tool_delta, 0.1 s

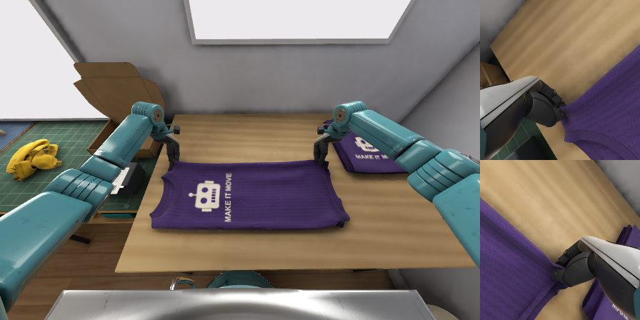R 328 525 398, 1 82 -57, -1 57 82, 0, tips 16 41 123, 20 55 125, 6 55 125. L -272 527 397, 1 82 -58, 1 -58 -82, 0, tips 10 -44 122, 21 -54 125, 5 -58 126. Base. Head 0 52. Camera 563, 0 79 62, 100 0 0

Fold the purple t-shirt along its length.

R501505498501500501500t505536479i499473486m499488494 L500495498t510466480i499523488m500514493 B500500500
